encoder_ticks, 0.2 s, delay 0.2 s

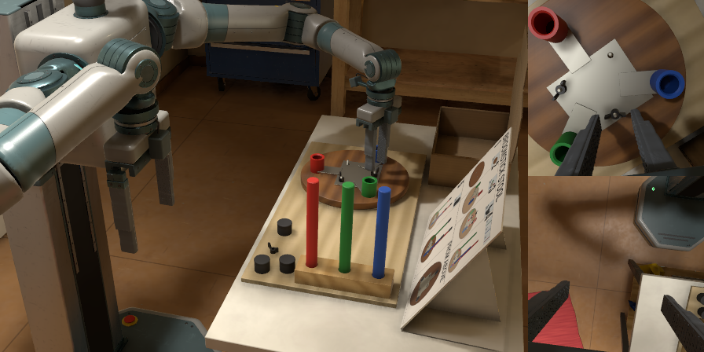R joints 100 81 -67 140 -63 109 -115, 331 -389 330, 0 0 -100, 2 100 0, 128. L joints 72 53 -79 99 79 -88 19, 603 349 79, 0 0 -100, 44 90 0, 42. Torso joints 661. Base. Camera 776 -1236 944, -25 83 -50, 96 27 -2
3182,2971,1289,3641,1331,3286,741,128,2870,2655,1147,3178,2946,1045,2262,42,661,0,0,2048

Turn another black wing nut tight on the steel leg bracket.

3182,2971,1289,3640,1331,3286,741,128,2858,2651,1143,3172,2936,1057,2255,42,661,0,0,2048
